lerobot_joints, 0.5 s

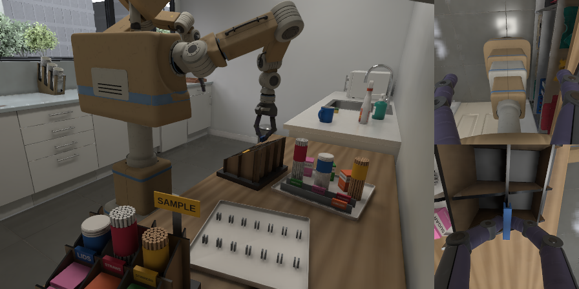R joints -38 125 13 123 -50 8 59, 295 -426 986, 1 2 -100, 13 99 2, 3, tips 0 -10 145, 0 10 146. L joints 130 -13 -107 79 -72 43 -88, 348 -5 1152, 0 0 -100, 0 -100 0, 126, tips 0 75 146, 0 -74 147. Torso joints 581. Base. Camera -722 -811 1309, 81 49 -32, 52 -85 3
{"right_j1.pos": -37.7, "right_j2.pos": 125.1, "right_j3.pos": 13.2, "right_j4.pos": 122.6, "right_j5.pos": -49.6, "right_j6.pos": 7.9, "right_j7.pos": 58.8, "right_grip.pos": 2, "right_thumb_x.pos": 0.0, "right_thumb_y.pos": -9.8, "right_thumb_z.pos": 145.1, "right_index_x.pos": 0.0, "right_index_y.pos": 9.8, "right_index_z.pos": 145.9, "left_j1.pos": 129.9, "left_j2.pos": -12.6, "left_j3.pos": -106.5, "left_j4.pos": 78.6, "left_j5.pos": -72.3, "left_j6.pos": 42.6, "left_j7.pos": -87.8, "left_grip.pos": 100, "left_thumb_x.pos": 0.0, "left_thumb_y.pos": 74.6, "left_thumb_z.pos": 146.0, "left_index_x.pos": 0.0, "left_index_y.pos": -74.0, "left_index_z.pos": 146.6, "t1.pos": 581.3, "forward.pos": 0.0, "left.pos": 0.0, "turn_left.pos": 0.0}

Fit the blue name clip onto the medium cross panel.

{"right_j1.pos": -43.0, "right_j2.pos": 125.7, "right_j3.pos": 14.0, "right_j4.pos": 120.5, "right_j5.pos": -47.2, "right_j6.pos": 6.4, "right_j7.pos": 58.3, "right_grip.pos": 0, "right_thumb_x.pos": 0.0, "right_thumb_y.pos": 10.9, "right_thumb_z.pos": 133.8, "right_index_x.pos": 0.0, "right_index_y.pos": -21.4, "right_index_z.pos": 126.6, "left_j1.pos": 129.9, "left_j2.pos": -12.6, "left_j3.pos": -106.5, "left_j4.pos": 78.6, "left_j5.pos": -72.3, "left_j6.pos": 42.6, "left_j7.pos": -87.8, "left_grip.pos": 100, "left_thumb_x.pos": 0.0, "left_thumb_y.pos": 74.6, "left_thumb_z.pos": 146.0, "left_index_x.pos": 0.0, "left_index_y.pos": -74.0, "left_index_z.pos": 146.6, "t1.pos": 581.3, "forward.pos": 0.1, "left.pos": 0.0, "turn_left.pos": 0.0}
